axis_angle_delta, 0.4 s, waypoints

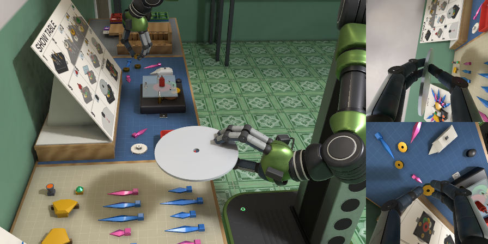R 567 -280 105, -1 0 -100, -85 53 1, 14, tips 0 -16 144, 12 15 146, -12 16 146. L 384 335 177, 88 -45 17, 15 -8 -98, 0, tips 0 9 144, 12 -7 146, -12 -6 146. Base. Camera 528 928 625, -9 -83 -56, -100 9 2

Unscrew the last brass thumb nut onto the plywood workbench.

right position: 1.1 -3.7 -7.4; rotation: 0.00 -0.04 -1.00 8.4; gripper: 0.0; thumb: 0.0 1.7 -0.8; index: 0.0 -1.6 -0.6; middle: 0.0 -1.6 -0.7
left position: 0.0 0.0 0.0; rotation: 0.36 -0.93 0.01 0.1; thumb: 0.0 -2.5 -1.4; index: 0.0 2.7 -1.7; middle: 0.0 2.3 -1.3
base: 0.0 0.0 0.0
